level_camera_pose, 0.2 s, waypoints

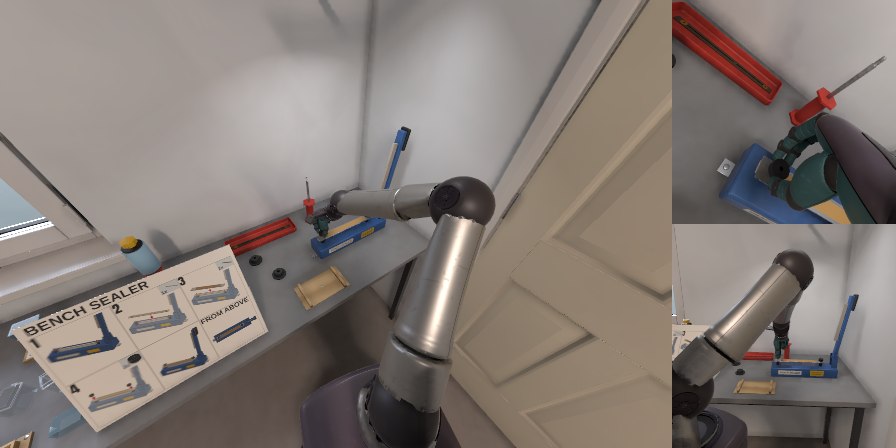R -55 614 630, 0 100 0, -56 0 83, 18, tips 15 29 124, 23 62 125, 6 62 125, -10 43 56, -22 42 51. Base. Camera 1461, 0 67 74, 100 0 0
R486653407500600500444500583018t500500500i500500500m500500500r500500500l500500500 B500500500

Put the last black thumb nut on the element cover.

R486655407500600500445500584023t500496500i500503500m500503500l501499501
